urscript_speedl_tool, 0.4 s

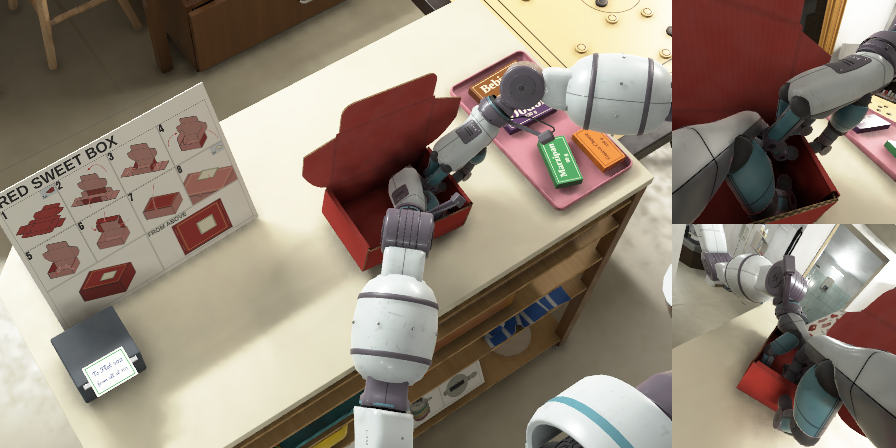R 220 1584 1020, -21 97 -10, -84 -23 -49, 3, tips 24 40 132, 28 70 133, 9 56 78. L 205 1615 1008, 51 81 28, 50 -1 -87, 15, tips 24 -33 133, 26 -82 134, 9 -54 93. Base. Camera 1627, 1 86 51, 100 -1 0

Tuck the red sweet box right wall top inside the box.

speedl(in_tool([0.000, 0.002, -0.003, -0.14, 0.00, 0.00]), a=5) # right
rq_move(255) # right
set_thumb([0.000, 0.000, 0.000]) # right
set_index([0.000, 0.000, 0.000]) # right
set_middle([0.000, 0.001, -0.002]) # right
speedl(in_tool([0.027, 0.000, 0.020, 0.01, 0.05, 0.00]), a=5) # left
rq_move(221) # left
set_thumb([0.000, 0.000, 0.000]) # left
set_index([0.001, -0.003, 0.000]) # left
set_middle([0.000, 0.000, 0.000]) # left
set_base([0.000, 0.000, 0.000])
